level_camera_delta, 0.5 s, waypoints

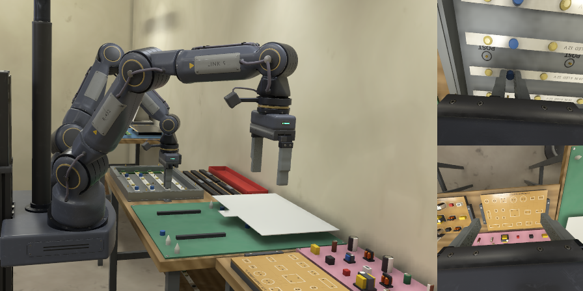R 112 207 1007, 0 100 0, -35 0 94, 110. L -163 439 1821, 0 100 0, -34 0 94, 14. Base. Camera 465, 1 15 99, 100 -6 0

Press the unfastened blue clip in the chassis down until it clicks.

R500500500500500500500 L500497500500500500515 B500500500
